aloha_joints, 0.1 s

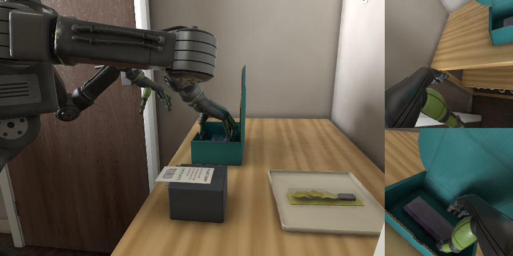R joints 81 24 -101 99 41 -83 112, 535 -73 61, 7 8 -99, 90 -43 3, 67, tips 15 6 125, 21 87 125, 4 87 125, -13 88 122, -27 86 110. L joints 16 34 -8 124 28 -94 24, 454 271 94, 0 0 -100, -100 0 0, 96, tips 15 12 123, 21 -106 124, 4 -106 125, -13 -107 122, -28 -104 102. Torso joints 372. Base. Camera 91 -846 347, 41 87 -28, 90 -43 -3
[0.284, 0.593, -0.134, 2.156, 0.492, -1.649, 0.414, 1.00, 0.015, 0.012, 0.123, 0.021, -0.106, 0.124, 0.004, -0.106, 0.125, -0.013, -0.107, 0.122, -0.028, -0.104, 0.102, 1.422, 0.418, -1.768, 1.723, 0.707, -1.442, 1.950, 0.69, 0.015, 0.006, 0.125, 0.021, 0.087, 0.125, 0.004, 0.087, 0.125, -0.013, 0.088, 0.122, -0.027, 0.086, 0.110, 0.372, 0.000, 0.000, 0.000]

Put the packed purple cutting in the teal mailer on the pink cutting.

[0.285, 0.593, -0.134, 2.156, 0.493, -1.650, 0.414, 1.00, 0.015, 0.012, 0.123, 0.021, -0.106, 0.124, 0.004, -0.106, 0.125, -0.013, -0.107, 0.122, -0.028, -0.104, 0.102, 1.465, 0.461, -1.811, 1.774, 0.737, -1.393, 1.837, 0.70, 0.015, 0.005, 0.125, 0.021, 0.087, 0.125, 0.004, 0.087, 0.125, -0.012, 0.087, 0.122, -0.028, 0.090, 0.109, 0.372, 0.000, 0.000, 0.000]
